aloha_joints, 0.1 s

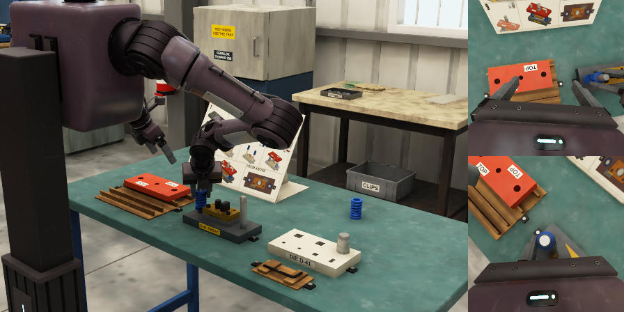R joints 46 45 -88 111 -29 -37 -106, 404 -32 86, 34 39 -85, 75 -66 0, 34. L joints 11 47 -37 127 -60 -60 -79, 412 136 169, 49 -13 -86, -25 -97 0, 110. Torso joints 907. Base. Camera -762 -1142 724, 73 61 -31, 64 -76 0
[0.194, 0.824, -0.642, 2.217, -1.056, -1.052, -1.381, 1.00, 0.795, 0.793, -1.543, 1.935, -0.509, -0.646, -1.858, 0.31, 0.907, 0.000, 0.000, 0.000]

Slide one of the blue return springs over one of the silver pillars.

[0.194, 0.824, -0.642, 2.216, -1.054, -1.052, -1.382, 1.00, 0.780, 0.784, -1.558, 1.903, -0.468, -0.636, -1.892, 0.00, 0.907, 0.000, 0.000, 0.000]
